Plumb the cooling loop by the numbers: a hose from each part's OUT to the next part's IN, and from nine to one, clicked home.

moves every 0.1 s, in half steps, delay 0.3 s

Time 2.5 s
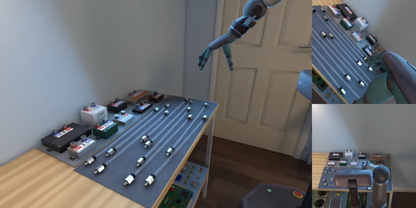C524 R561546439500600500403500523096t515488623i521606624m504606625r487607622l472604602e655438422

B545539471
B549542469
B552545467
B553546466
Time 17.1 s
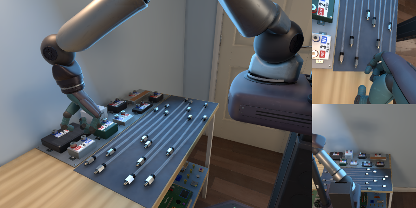C524 R442576365461587469578549539015t517526606i517569607m506543574r490540566l478539560e517471358

R514522506465530486500
R514524506464530485500
R515522505464532485500
R515522505465532483500
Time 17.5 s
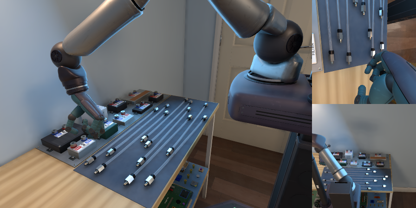C524 R444580365462583459588546513015t517526606i517569607m506543574r490540566l478539560e513473368

R515524505467532485500
R515526505467532485500
R515526505465532486500
R515528505465532486500
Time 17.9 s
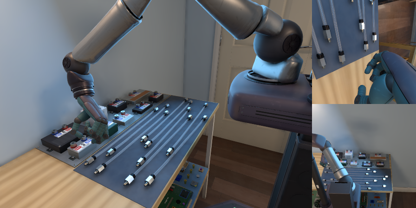C524 R446584365461577450592538487015t517526606i517569607m506543574r490540566l478539560e509477377

R515528505465530486500
R517530503468528486500
R511520503476520489500
hold
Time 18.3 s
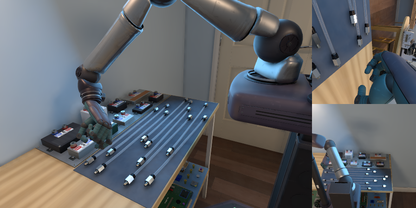C524 R448588366457570443590525463015t517526606i517569607m506543574r490540566l478539560e506481387

R503500500496504498500
hold
hold
R504538502
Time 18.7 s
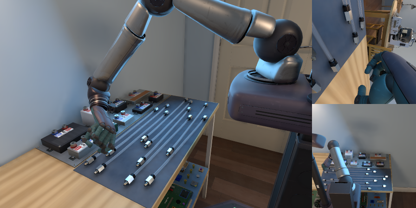C524 R450592366454564439585512449015t517526606i517569607m506543574r490540566l478539560e505486394

R507574502
R507596502
R507586502501500501500
R504568502
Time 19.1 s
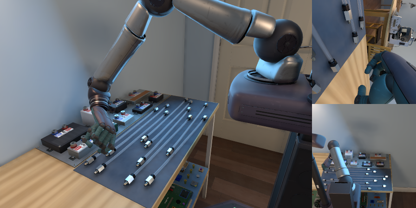C524 R450593366454564439585512448015t517526606i517569607m506543574r490540566l478539560e504487394

R506550500
R503530500
hold
hold
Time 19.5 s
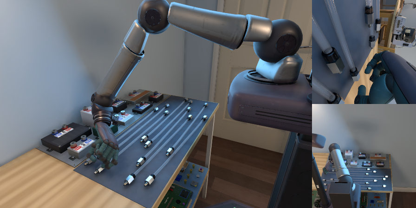C524 R451608366454564439585512449015t517526606i517569607m506543574r490540566l478539560e501499396

hold
hold
R503502500t500505500i500495500
R501504501499498499500
hold
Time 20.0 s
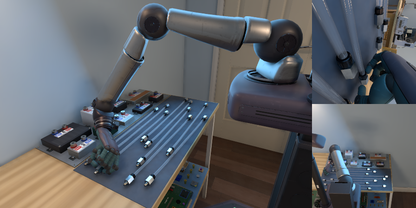C524 R451612366453564439585513449015t517526606i517569607m506543574r490540566l478539560e501502396

Ri501495500
hold
Ri500501500
Rt501507496i501492495m500500498r500500498l501500498
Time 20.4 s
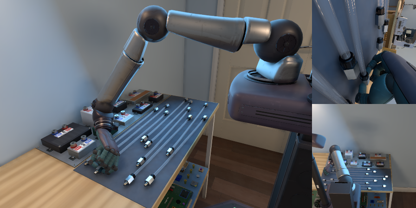C524 R451613366455564438585512449009t517530606i518564608m506543574r490540566l478539560e500503396

Rt502517491i503483490m500500497r500500497l501500497
Rt503520489i505480488m500500497
Rt502516492i503484492m500500497r500500497l501500497
R503492503t502517492i501484492m500500497r500500497
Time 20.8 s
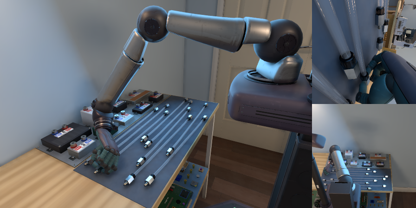C524 R451613366455564438585512449006t517531606i518562607m506543573r490540565l479539559e500503396

R503478500t501513493i503488494m500500497r500500497l501500498
R503460500t500512494i502489495m500500497r500500497l500500498
R503452500m500500497r500500497l500500498
R503462500i501489494m500500497l500500498
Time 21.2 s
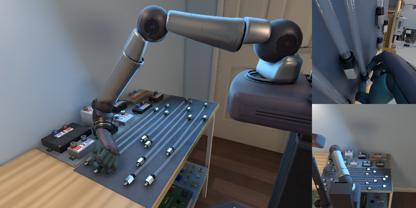C524 R451613366455564438585512449005t518532607i518561607m507543569r491540562l479539556e500503396

R503478500m500500497r499501498l500501498
hold
hold
Rm500501498r500501499l500501499
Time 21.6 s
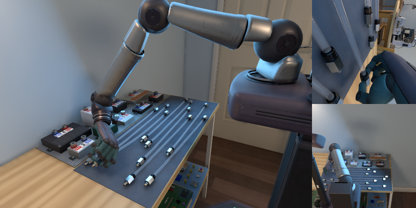C524 R451606366454564439585512449005t518532607i518561608m507544566r491540559l479539553e502497396

R503492503501500501500
R505468520507504502500
R509438541516506502500m500501500r500501499l500501499
R512424574524508502500
R515426598528508501500e531418495
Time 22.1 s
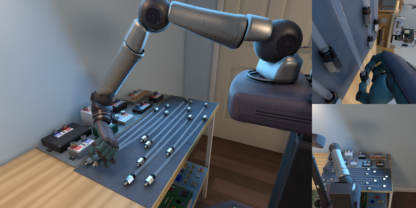C524 R451606366454564438585512449005t518532607i519561608m507544563r490541557l478541552e502497396

R517438618531508501500r500502499e527434497
R517448626534504498500
R517456629537502498500
R516462631540498496500
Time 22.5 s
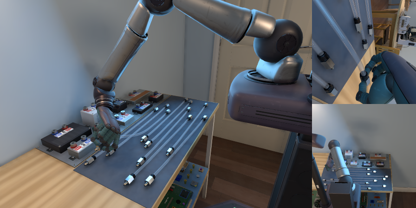C524 R452595377451570448583519448006t518532607i519561608m507545563r490542556l478542551e506484396

R517468632543496493500
R516472631544492492500
R514474626546488493500
R514478621546484493500
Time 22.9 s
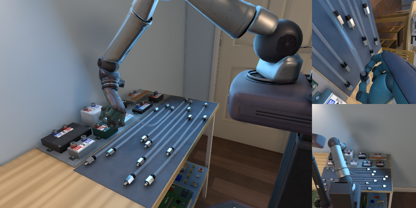C524 R454588399451580465582529451006t518532607i519561608m507545563r490543555l478542551e510475395

R515482615544482492500t501511494
R516486611544480492500
R515488607543480490500
R515490601541478491500
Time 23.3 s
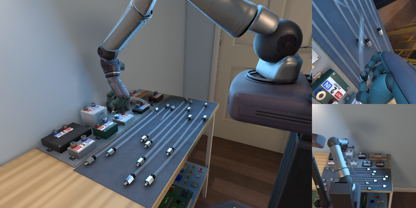C524 R457584422456588484586536465006t518532607i519561608m507545563r490543555l478542551e510474394

R514492597541476491500
R514494594543474493500t502514492i502486492
R515494592541474494500t502517490i502484490
R517496588540472493500t502519488i502482488
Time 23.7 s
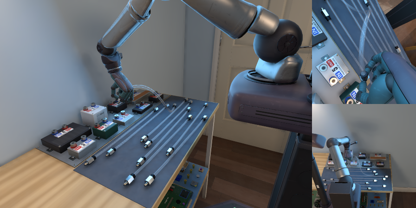C524 R459582441462593502591538485006t518532607i519561608m507545563r490543555l478542551e509477392

R517498588538472494500t502521487i501480486
R516500587538470494500t502519488i502482488
R516500584540470496500t502521486i504480486
R516502584540470496500t502524484i505478485
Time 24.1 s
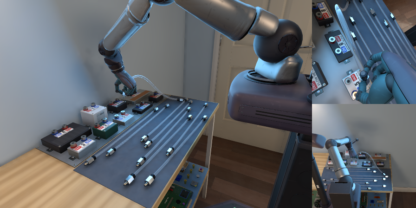C524 R461581458464592518593535509006t518532606i520561608m507545563r490543555l478542551e507480389

R516502584538470497500t502525483i506477484
R517504585537470498500
R516504584537468498500t501525482
R517506585537468498500
